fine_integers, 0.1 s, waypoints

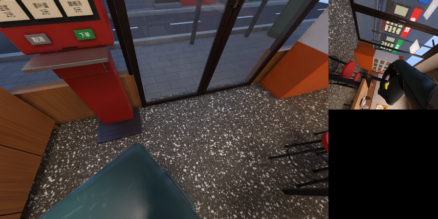R 455 -466 845, 77 -52 -37, 60 78 16, 0, tips 18 36 106, 19 56 108, 7 44 67, -10 41 60, -21 40 54. Base. Head 48 54. Camera 100 50 1172, 39 44 -81, 74 -67 0
45539,-46590,84474,7334,18156,-2779,0,1831,3610,10606,1857,5630,10754,678,4391,6698,-988,4123,5964,-2117,4029,5424,0,0,0,8370,9415

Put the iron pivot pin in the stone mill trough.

45537,-46626,85754,7338,18150,-2775,0,1837,3880,10460,1861,5376,10602,677,4397,6718,-1001,4145,5911,-2086,4089,5291,15,63,0,8230,9401
